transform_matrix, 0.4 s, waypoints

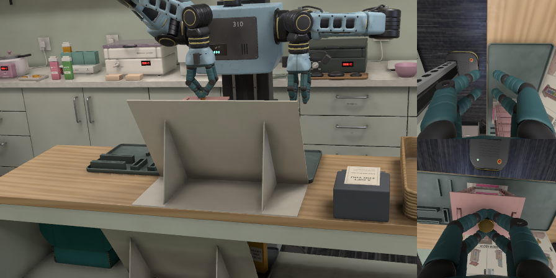R 423 -2 212, 0 0 -100, -8 100 0, 0, tips 20 -3 129, 19 6 131, -19 5 130, -19 -5 130. L 334 271 176, 0 0 -100, 100 0 0, 19, tips 19 18 131, 19 -18 131, -19 -17 131, -19 17 131. Base. Camera 1896 513 555, -90 -31 -30, -30 95 -7
right matrix: -0.997 -0.082 -0.001 0.423 -0.082 0.997 -0.002 -0.002 0.001 -0.002 -1.000 0.212; gripper: 0.000; thumb: 0.020 -0.003 0.129; index: 0.019 0.006 0.131; middle: -0.019 0.005 0.130; ring: -0.019 -0.005 0.130
left matrix: 0.004 1.000 0.000 0.334 1.000 -0.004 0.001 0.271 0.001 0.000 -1.000 0.176; gripper: 0.019; thumb: 0.019 0.018 0.131; index: 0.019 -0.018 0.131; middle: -0.019 -0.017 0.131; ring: -0.019 0.017 0.131
base: 0.000 0.000 0.000

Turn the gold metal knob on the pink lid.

right matrix: -0.997 -0.082 -0.001 0.423 -0.082 0.997 -0.003 -0.001 0.002 -0.003 -1.000 0.212; gripper: 0.019; thumb: 0.018 -0.019 0.131; index: 0.019 0.017 0.131; middle: -0.019 0.017 0.131; ring: -0.019 -0.019 0.131
left matrix: 0.004 1.000 0.000 0.334 1.000 -0.004 0.003 0.270 0.003 0.000 -1.000 0.176; gripper: 0.020; ring: -0.019 0.016 0.131
